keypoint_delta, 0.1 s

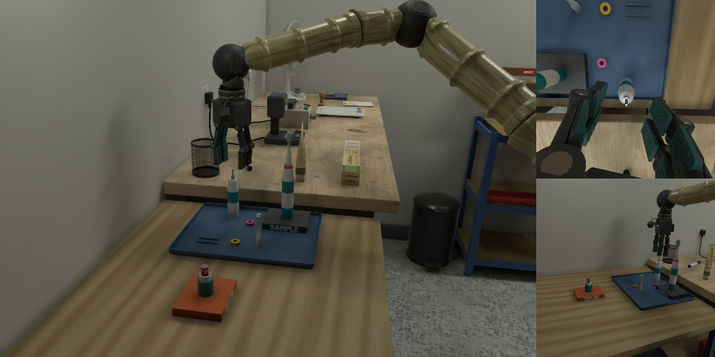R -83 353 1078, 0 100 0, -90 0 44, 55. Camera 514, 0 35 94, 100 -1 0

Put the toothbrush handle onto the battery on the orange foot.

R500506501501501500501501500
